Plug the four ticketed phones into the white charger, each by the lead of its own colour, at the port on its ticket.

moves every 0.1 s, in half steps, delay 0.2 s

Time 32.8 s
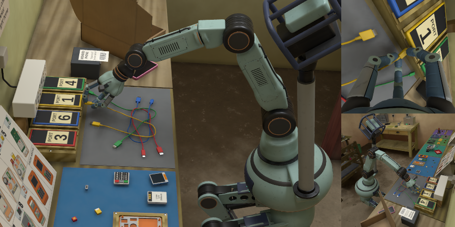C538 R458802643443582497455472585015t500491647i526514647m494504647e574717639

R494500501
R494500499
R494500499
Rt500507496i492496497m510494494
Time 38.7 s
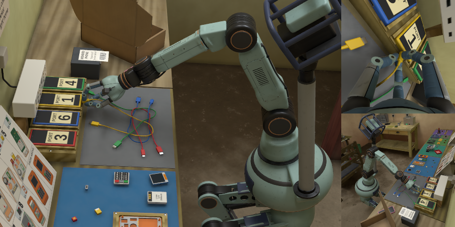C538 R453801643421561497466460585002t500495646i515508643m496504647e575716639

R494510499t500516491i486492494m521487484
Rt500515491i488493494m520487485
R494512497t500514492i489494495m518488487
R494516495t500512494i491495497m517489489
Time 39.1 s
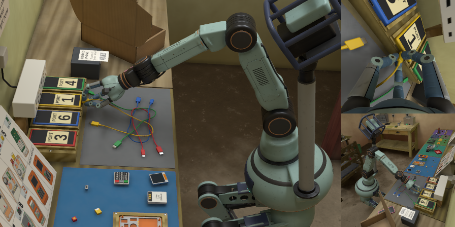C538 R453801643421561497466460585002t500495647i514508643m495504647e575716639

R492516495i492495497m516489489
R492516497t500513493i490493496m517489488
Rt500514492i488492495m518488487
R494514499i487492494m519487486
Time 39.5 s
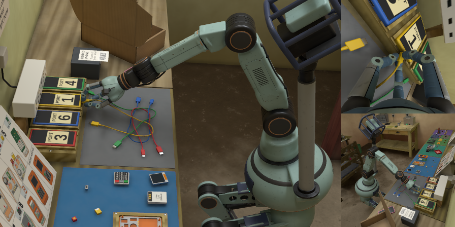C538 R453802642421561497466460585004t500495647i515510644m496504648e575716639

Rt500515491i486491493m520486485
Rt500516490m521486483
Rt500512493i489493495m515489489
R498512496499500494500t500503499i497498499m505497498
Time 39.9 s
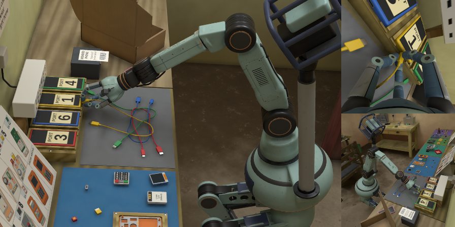C538 R453802642421561497466460585003t500495647i515510644m496505648e575716639

R498510498499500492500t500498500i501501500m499501500
R498506498499500490500t500496500i503501500m497501500
R500504500501500488500t500494499i505502501m495503499
R502502502t500483499i516507503m485507499
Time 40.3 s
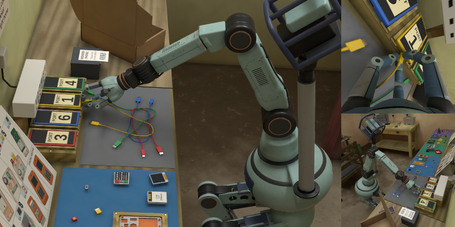C538 R453802642422562497465461585006t500494647i516511644m495505648e575716639

R502500502501500494500i519509503m487506499
R502496500501500492500t500491500i521510503
R502496502501500492500t500499500i512506502m496501500
R504498502499500494500i498498501m499500500
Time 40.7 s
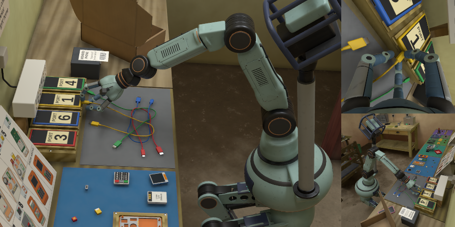C538 R453802642425566497463462585030t500479646i524514645m484510647e575716639

Ri490495500
Ri488494500
Ri489494500
Ri492495500
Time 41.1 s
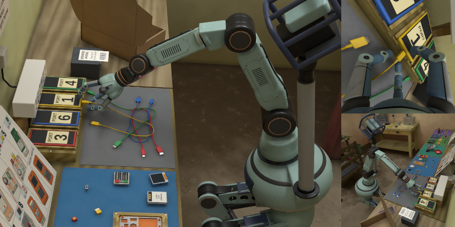C538 R454801642428570497461464585038t500477646i531518647m480512647e575716639

R506496498
R515490493504498498500t500493500i504502500m494503500
R531480483509494493500t500490500i508505500m492505500
R544474470517486487500i507504500
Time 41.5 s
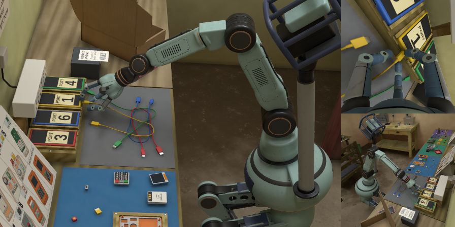C538 R454801642428570497461464585030t500477646i521512647m480512647e575716638

R553474459526478478500
R556478453534472473500m498501500
R554482449538466469500
R552484447535464467500
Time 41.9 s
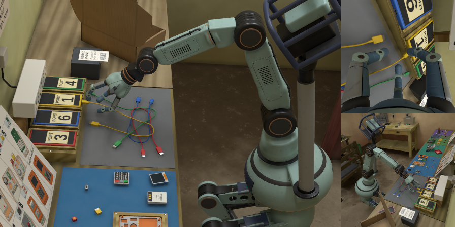C538 R463796636436577499449458575048t500468646i527516647m473516647e582712637

R550490448533460465500
R550494446533458463500
R547498444529456463500
R546500446525454464500
